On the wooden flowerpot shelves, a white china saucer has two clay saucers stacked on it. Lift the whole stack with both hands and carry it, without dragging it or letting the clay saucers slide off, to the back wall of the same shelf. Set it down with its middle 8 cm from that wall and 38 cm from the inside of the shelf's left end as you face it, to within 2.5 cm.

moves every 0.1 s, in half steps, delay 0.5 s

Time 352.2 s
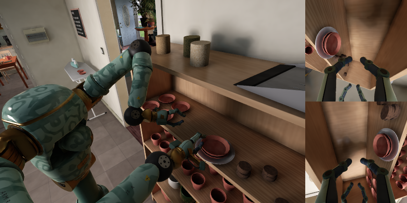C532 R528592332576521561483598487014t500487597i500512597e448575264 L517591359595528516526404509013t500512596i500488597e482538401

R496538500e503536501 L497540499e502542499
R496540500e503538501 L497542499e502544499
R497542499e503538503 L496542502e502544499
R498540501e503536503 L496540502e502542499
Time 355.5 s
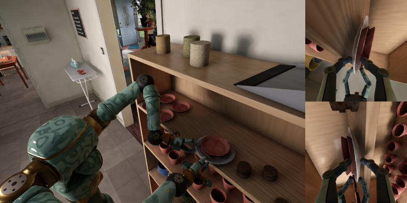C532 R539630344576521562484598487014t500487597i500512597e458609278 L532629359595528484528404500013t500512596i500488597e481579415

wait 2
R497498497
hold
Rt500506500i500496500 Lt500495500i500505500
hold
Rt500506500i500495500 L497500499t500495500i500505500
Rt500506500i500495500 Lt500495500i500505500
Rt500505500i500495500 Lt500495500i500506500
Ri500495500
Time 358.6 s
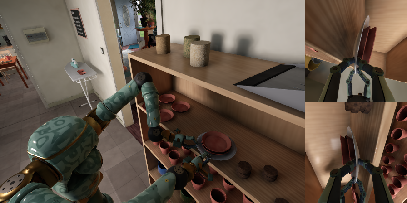C532 R539624344576526560484596478000t500499595i500505596e458598280 L532624359595527484527404499000t500502595i500497596e479576416

R496498550505500502500 L501498552504498498500
R497496571508500503500 L502496574e460530568
R496496585509498505500 L501496587504498498500
R495498592509496505500 L500498594504496498500
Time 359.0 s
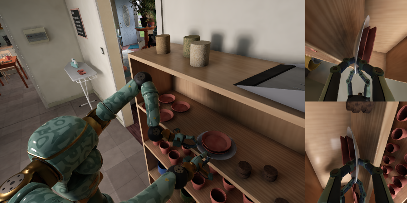C532 R539624345576526560484596478000t500499595i500504596e458598280 L532624360595527484527404499000t500502595i500497596e479576417

R495498592510498502500 L500496594504496498500
R495496588510498502500 L501496587504498498500e436536553
R495496583509498505500 L502498582e445496529
R495496572508498503500 L500496574504498498500e456472513
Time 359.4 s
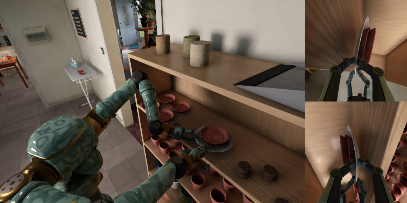C532 R540624355575525561483597482000t500499595i500505596e461599287 L533624371595527485527404498000t500502595i500497596e473579428

R494496560507498501500 L499496562
R495496542t500526476i500465461e496520550 L500496544503498501500e485488500
R494496527503498501500e496530530 L499496527e489490500
R495498513e498526516 L498496514e497496499
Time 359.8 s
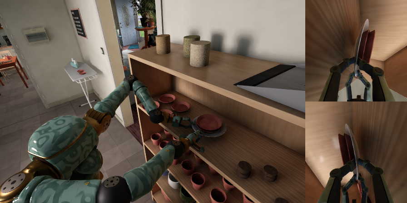C532 R540624375573523564480597488000t500499595i500505596e464601303 L534624391596526488526404496000t500502595i500497596e458589444

R493498503 Le501498497
L497496499
hold
Rt500524479i500466465 L497496499499498498500
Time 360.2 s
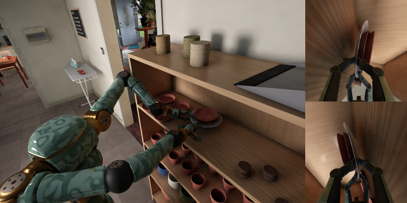C532 R540623388572522566478597492000t500499595i500505596e464604315 L535624404596527489526404494000t500502595i500497596e450584446

Rt500512492i500480488 L497496499498498496500
Rt500499500i500500501 L498496496498498495500
Rt500498500i500503500 L498496496497498493500
R492498497t500497500i500505500 L497496497494498492500
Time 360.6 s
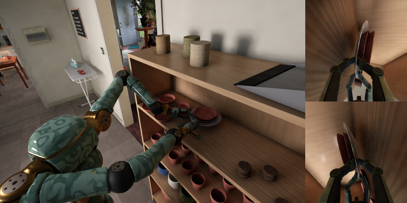C532 R540624390572522566478597492000t500499596i500505596e464607317 L535624406596527489527404494000t500502595i500497596e449583446

R490500493t500492500i500508500 L501496502
R488500488t500492500i500506500 L508496508
R481498482i500503500 L519500513
R474496476 L528502518
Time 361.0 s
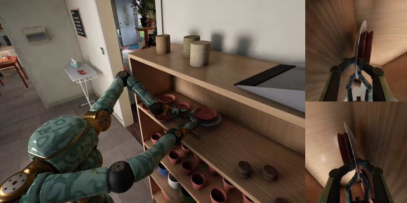C532 R540623390572522566478597492000t500496596i500506597e464607317 L535624406596525489524403495000t500502595i500497596e449584446

R465496470 L524508515501500502500
R457494462 L514512511502500504500
R452488456 L505512506500500504500
R449486455 L500512500500500504500
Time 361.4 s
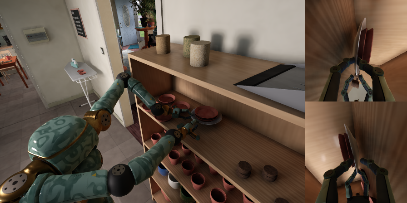C532 R539623389572522566478597492013t500489596i500513597e464608315 L537624407597522490522402498000t500502595i500496596e450586447

R451486458 L497508499500498511500
R458486464 L496504500497498519500
R465486470 L496502500495498524500
R472488475 L496502500496498526500
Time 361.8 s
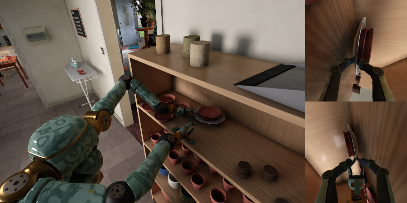C532 R532623383572522566478597492014t500487596i500513597e464612304 L542627410596524490524403497000t500502595i500496596e452590447

R479492483 L496500500496498521500
R486494489 L495500498497498517500
L496500500498498510500t500475478i500534461
R495496498
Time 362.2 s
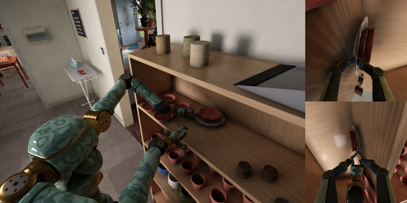C532 R523620374572522566478597492014t500487596i500513597e462613291 L542629410593534490534406499000t500502595i500497596e453588446

hold
L496498500500500500500
Lt500477481i500533465
R497498497 L497498497t500488493i500519488
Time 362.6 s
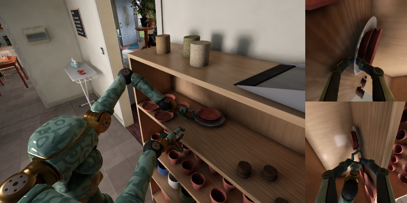C532 R519619371572522566478597492014t500487596i500513597e461612286 L542630410587547490548412502000t500502594i500496596e455579441

Lt500501500i500500501
Lt500502500i500498500
Lt500504500i500496500
Lt500506500i500493499
Lt500508501
Lt500505501
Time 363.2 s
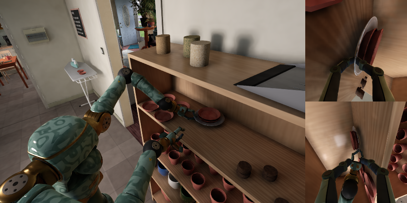C532 R519618371572522566478597492014t500487596i500513597e461612286 L542630410587548491548413502000t500502595i500496596e455578441

Li500493502
L494496501i500493502
L493496499i500492502
L487492499i500492502
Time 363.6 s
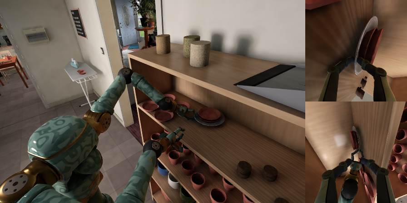C532 R519618371572522566478597492014t500487596i500513597e461612286 L542630410587548491548413502003t500507595i500493596e455578441

L480490500i500492502
L465484500500500500500
L449476499
L439472496i500502499
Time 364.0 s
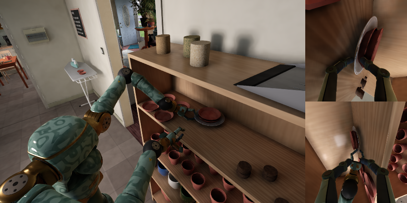C532 R519618371572522566478597492014t500487596i500513597e461612286 L542629410587548491548413502010t500512596i500491596e455578441

L438472495i500504499
L447478493i500504499
L457484493
L473490494
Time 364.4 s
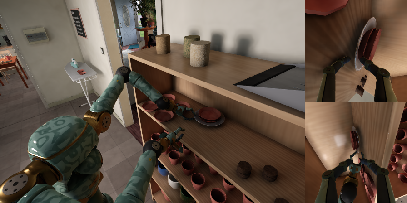C532 R519618371572522566478597492014t500487596i500513597e461612286 L538628411587548491549413502017t500512596i500484598e452575441

Li500501500
hold
hold
hold
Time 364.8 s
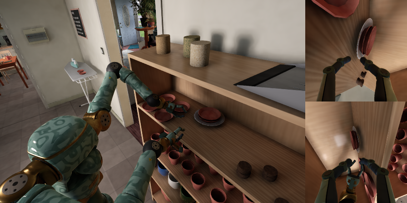C532 R519618371572522566478597492014t500487596i500513597e461612286 L526622410587548491548413502015t500512596i500486597e442569441

hold
hold
L495496498
hold
hold
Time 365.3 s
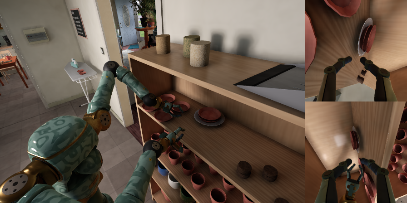C532 R519618371572522566478597492014t500487596i500513597e461612286 L524622409587548491549413502013t500512596i500488597e439567441

hold
hold
hold
hold
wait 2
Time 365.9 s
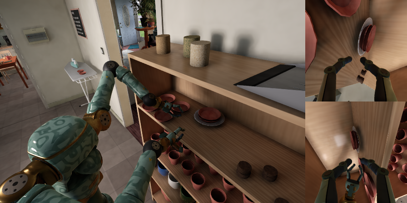C532 R519618371572522566478597492014t500487596i500513597e461612286 L523621409587548491549413502013t500512596i500488597e439567441

hold
hold
hold
hold
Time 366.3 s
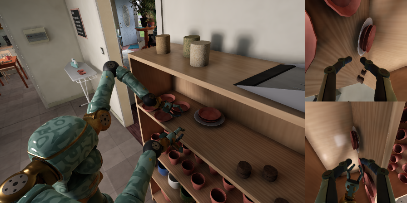C532 R519618371572522566478597492014t500487596i500513597e461612286 L523621409587548491549413502013t500512596i500488597e439567440

hold
hold
hold
hold
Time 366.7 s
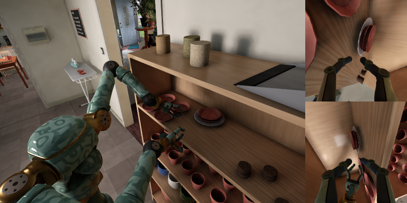C532 R519618371572522566478597492014t500487596i500513597e461612286 L523621409587548491549413502013t500512596i500488597e439567440

done
